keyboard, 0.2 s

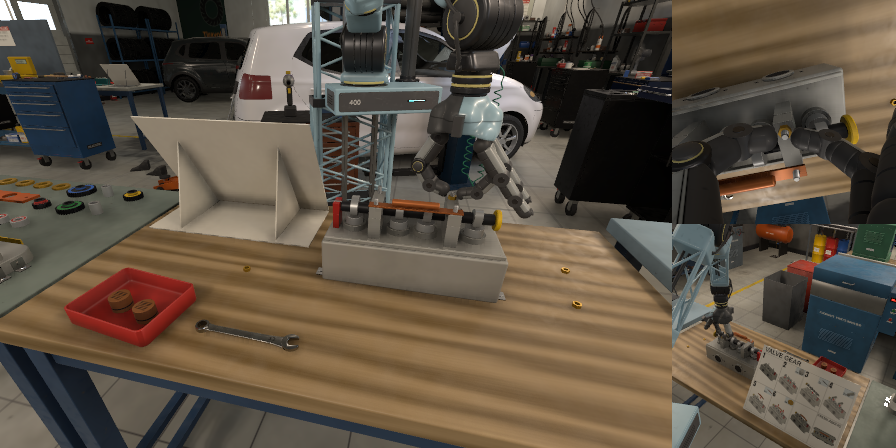R 215 236 558, 1 100 1, 87 -1 -49, 12, tips 0 -19 157, 30 116 164, 0 17 160, -30 119 162. Base. Camera 394, 0 47 88, 100 0 0

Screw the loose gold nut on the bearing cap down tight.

> s1 q20
